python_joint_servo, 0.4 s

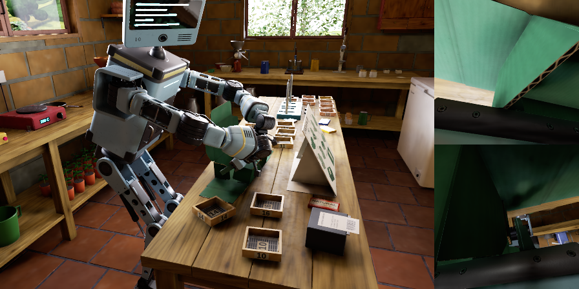R joints 100 20 -102 62 -55 98 50, 434 -126 812, -75 16 -64, -19 -98 -2, 30. L joints 100 15 -98 65 98 -91 -139, 492 109 780, -41 7 -91, -15 -99 0, 2. Torso joints 422. Base. Camera 713 -1303 1406, -24 90 -37, 97 25 -2
right.servo_j([1.741, 0.350, -1.787, 1.088, -0.954, 1.717, 0.878])
right.gripper.move(0.030)
left.servo_j([1.740, 0.258, -1.714, 1.131, 1.705, -1.593, -2.420])
left.gripper.move(0.002)
torso.move(0.422)
base.move(0.000, 0.000, 0.000)

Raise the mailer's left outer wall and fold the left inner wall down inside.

right.servo_j([1.824, 0.445, -1.770, 1.222, -0.974, 1.717, 0.931])
left.servo_j([1.733, 0.245, -1.721, 1.114, 1.703, -1.593, -2.411])
left.gripper.move(0.000)
